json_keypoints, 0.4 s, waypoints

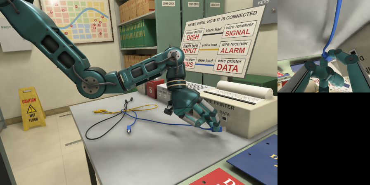R 537 -317 37, 45 -54 -71, 83 -5 56, 21, tips 0 30 105, 17 10 155, -6 3 151. Base. Camera 141 -635 298, 43 86 -27, 88 -47 -8
{"arm": {"points": [483.1, -251.9, 122.7, 519.7, -315.7, 25.7, 553.8, -317.9, 48.8], "thumb": [0.0, 29.7, 105.4], "index": [17.4, 10.1, 155.1], "middle": [-6.0, 3.5, 151.1]}, "base": [0.0, 0.0, 0.000]}

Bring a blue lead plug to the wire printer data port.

{"arm": {"points": [487.2, -236.5, 110.9, 530.9, -322.5, 38.4, 554.1, -314.5, 47.5], "thumb": [0.0, 29.6, 105.5], "index": [2.5, 2.1, 148.1], "middle": [7.5, -4.3, 141.4]}}
